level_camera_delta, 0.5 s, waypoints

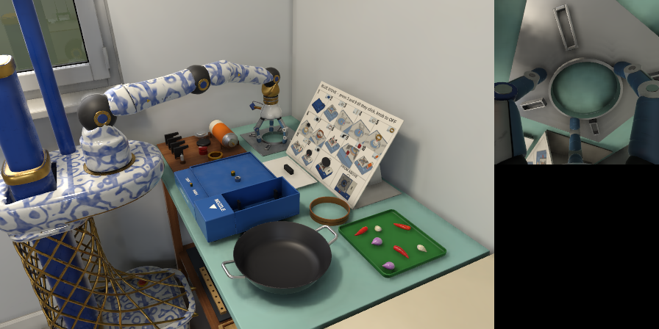R 67 720 1487, 0 100 0, 91 0 41, 107, tips 0 -55 148, 59 30 147, -57 29 147. Base. Camera 738, -2 50 87, 100 5 0

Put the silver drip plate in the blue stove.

R485500493500501500496t500490500i495501501m503501501 B500500500
